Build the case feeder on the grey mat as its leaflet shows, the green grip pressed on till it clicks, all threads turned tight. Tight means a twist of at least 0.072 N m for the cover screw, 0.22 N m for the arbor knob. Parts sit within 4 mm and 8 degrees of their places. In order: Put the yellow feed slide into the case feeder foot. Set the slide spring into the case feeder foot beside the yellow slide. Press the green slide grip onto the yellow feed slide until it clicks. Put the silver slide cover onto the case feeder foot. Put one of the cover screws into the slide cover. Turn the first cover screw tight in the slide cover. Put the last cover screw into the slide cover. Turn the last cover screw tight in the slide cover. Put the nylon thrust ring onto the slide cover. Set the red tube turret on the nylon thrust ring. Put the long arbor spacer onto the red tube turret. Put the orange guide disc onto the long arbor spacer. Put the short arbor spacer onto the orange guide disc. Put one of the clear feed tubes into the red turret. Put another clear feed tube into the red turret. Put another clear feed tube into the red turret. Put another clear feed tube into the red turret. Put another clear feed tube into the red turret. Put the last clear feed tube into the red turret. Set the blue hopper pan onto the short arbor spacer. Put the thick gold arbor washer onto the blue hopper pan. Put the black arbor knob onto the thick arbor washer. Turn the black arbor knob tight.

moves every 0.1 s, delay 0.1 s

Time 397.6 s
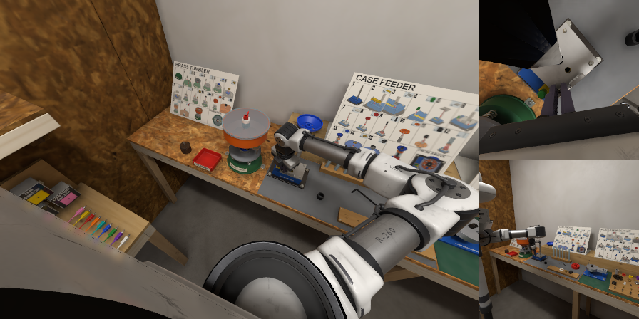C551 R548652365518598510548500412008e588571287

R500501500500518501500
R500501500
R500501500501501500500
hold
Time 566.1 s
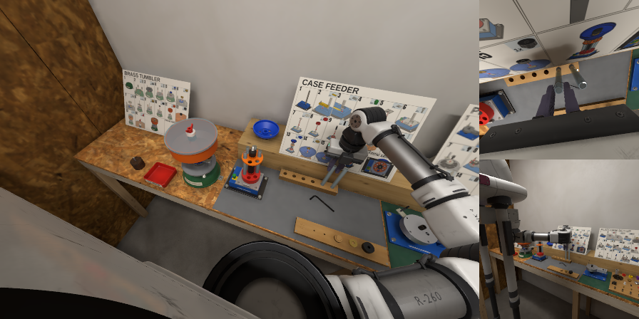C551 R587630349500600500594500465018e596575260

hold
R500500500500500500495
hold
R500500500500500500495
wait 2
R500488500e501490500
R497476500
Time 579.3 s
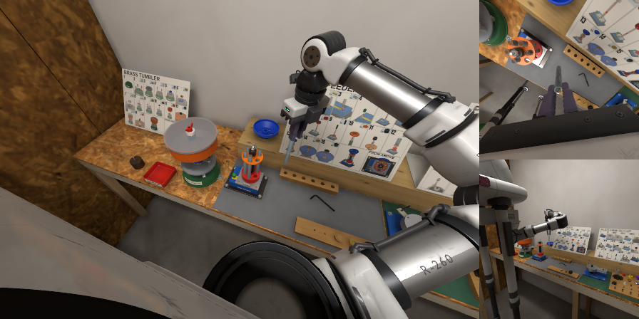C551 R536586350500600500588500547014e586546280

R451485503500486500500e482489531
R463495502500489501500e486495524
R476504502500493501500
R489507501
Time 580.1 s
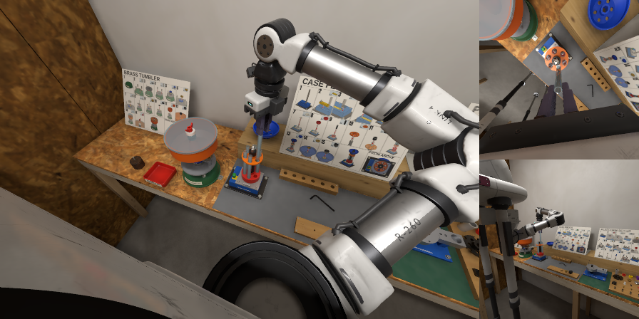C551 R517584351500600500578500563014e581544290

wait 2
R500501500499500500500
R500502500
hold
R500502500
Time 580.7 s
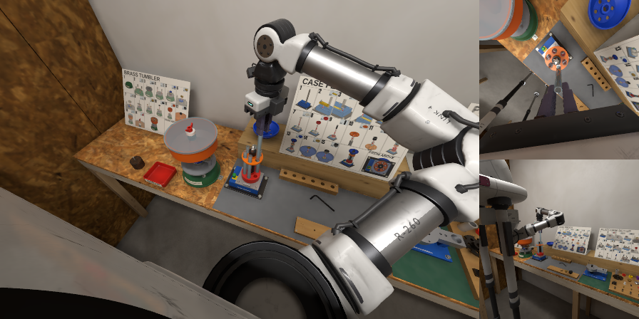C551 R517584351500600499578501563014e580544291

R500506500
R499510500
R500508500
R500503500
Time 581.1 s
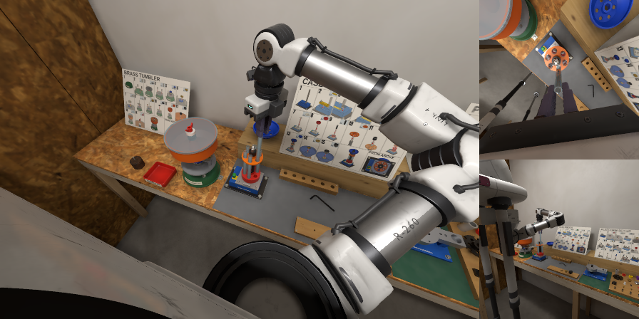C551 R517587351500600499578501563014e581546291

hold
hold
R500510500
R500522500
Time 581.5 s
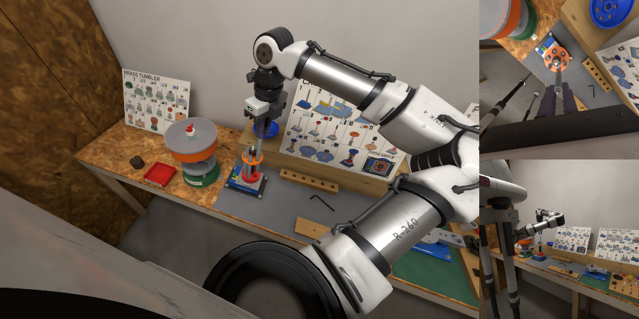C551 R517589351500600499578501563014e581546291

R500532500e504513500
R500536501e504516501
R500536500e505517500
R500533500e504517501
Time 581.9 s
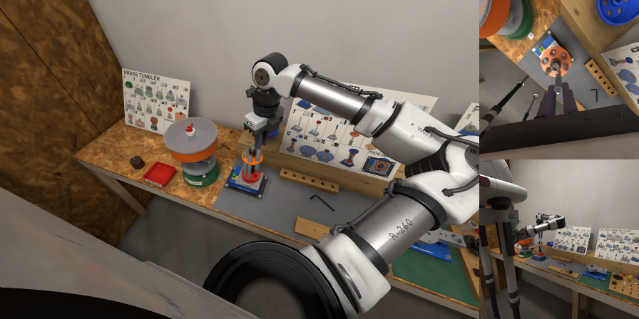C551 R517602351500600499578501563014e583553291

R501525500e503511500
R500517500e502508500
R500512500e501505500
R500511500
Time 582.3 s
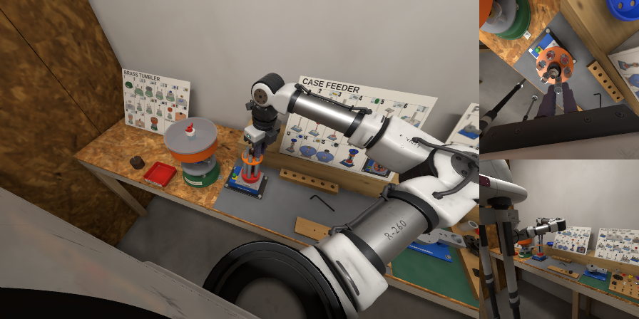C551 R517610351500600499578501563014e584556292

hold
R500502500
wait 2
R500506500
R500511500500500500510
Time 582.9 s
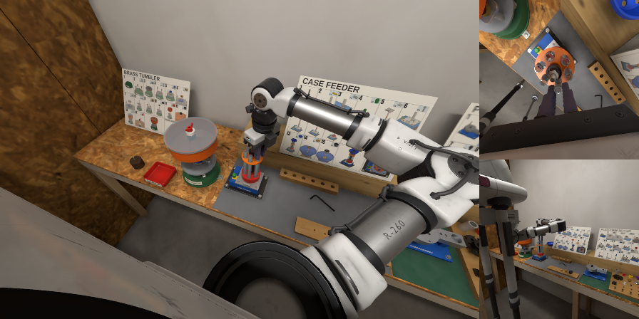C551 R517613351500600499578501563014e584558292

R500509500500500500507
hold
R500500500
hold
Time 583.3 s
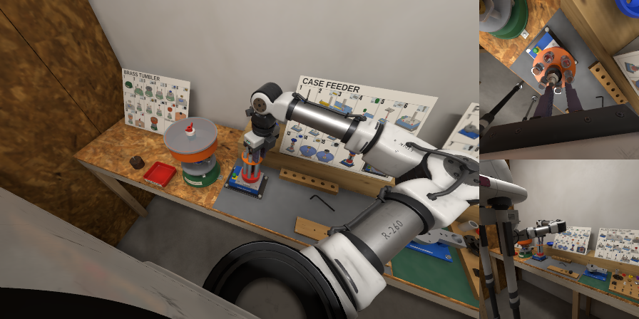C551 R517616351500600499578501563022e584559292

hold
hold
hold
R500488500
R500475501
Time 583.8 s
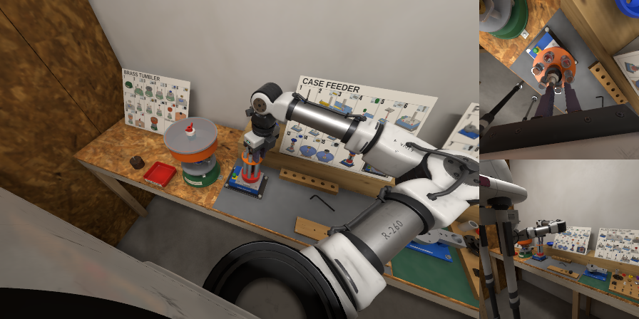C551 R517614351500600499578501563021e584559292

R501466502500501500500e497483499
R503466506500504500514e495482501
R509471521500512500500e492483506
R514480536500520500519e489486512
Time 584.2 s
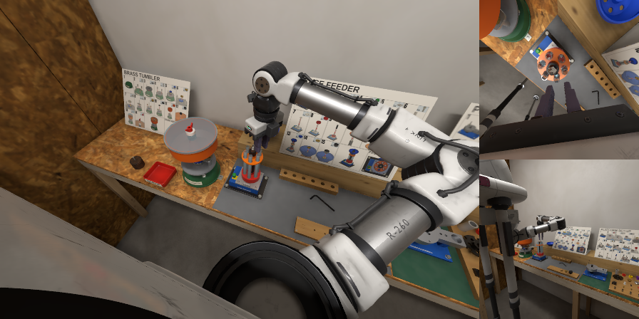C550 R518601355500600499582501557021e582552293

R516494547500525500500e486493519
R515508551500527500500e484500524
R512520552500527500500e482507528
R510526551500526500500e481511529
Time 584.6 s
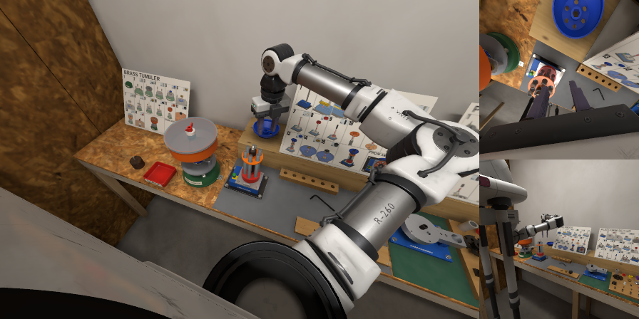C551 R524601372499600499596501528040e577550299

R508529551501526499500e479514530
R508530550501526499500e477514529
R508530550501526499500
R508529548501524499500
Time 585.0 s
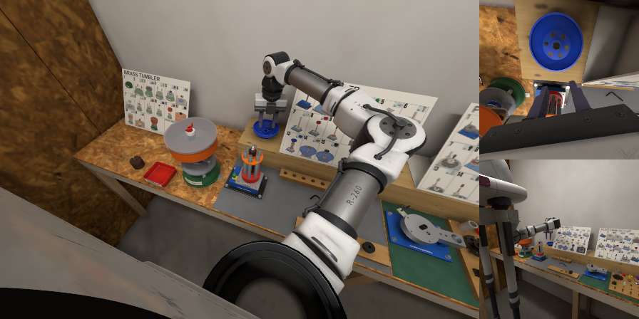C551 R527612393499600499600501491040e568555311

R506524540501520499500
R505518530501515499500
R503510516501509500500
R501505506
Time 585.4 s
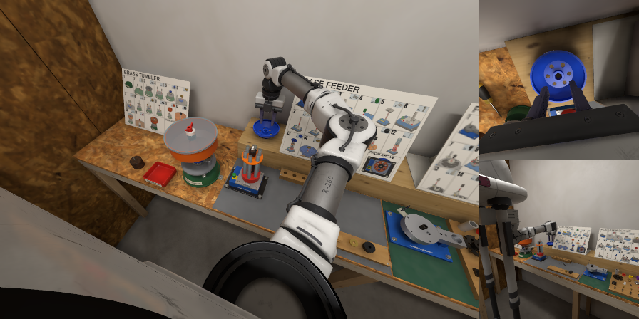C551 R530621408500600499594500465040e556563323

hold
hold
hold
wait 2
R500509500501500499500
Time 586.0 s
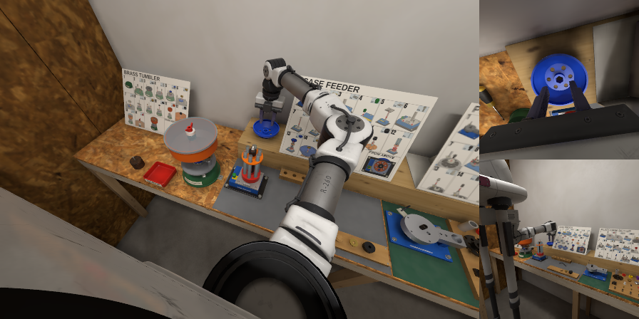C551 R530621409500600499593500464040e556563323

R501519500e503506498
R501525500e501509501
R500523501e500510501
R499519500e500509501
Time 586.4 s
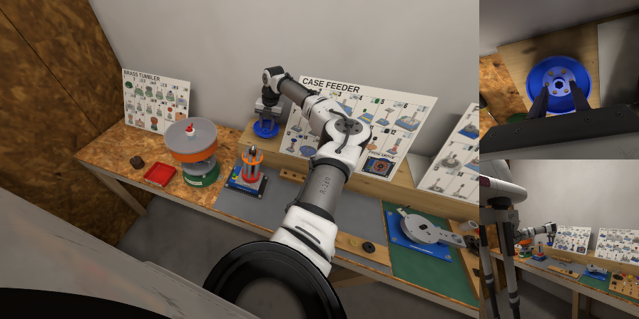C551 R530629409500600500593500464040e557565323

R500514500
R500507500
R500503500
hold
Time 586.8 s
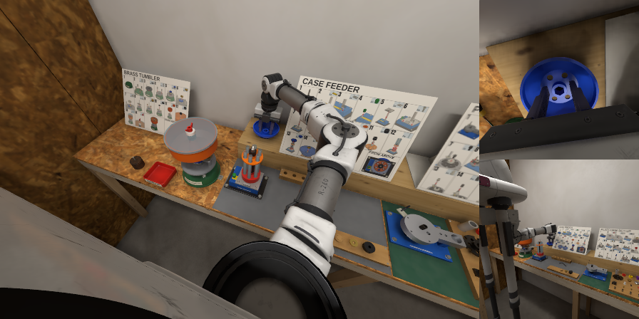C551 R530634409500600500593500464040e557568323

R500500500500500500494
hold
hold
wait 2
R500500500500500500494
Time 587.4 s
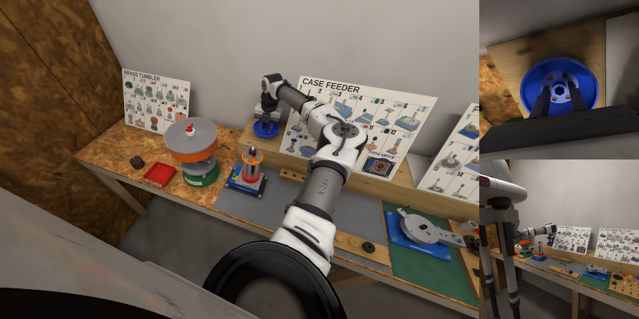C551 R530634409500600500593500464034e557568323

hold
R500500500500500500494
hold
R500500500500500500494
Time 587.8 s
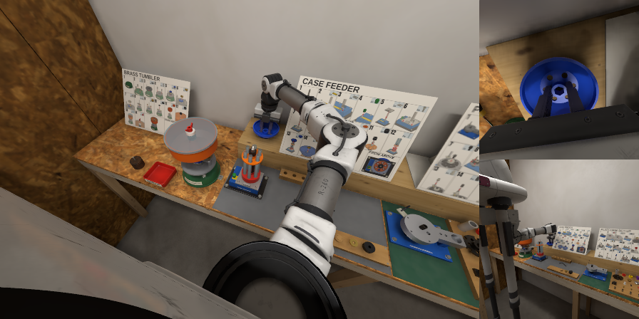C551 R530634409500600500593500464027e557568323

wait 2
R500490499
R499479498500501500500
R494471492500504500500
R488469484500508500500
R482468477500512501500e511478489
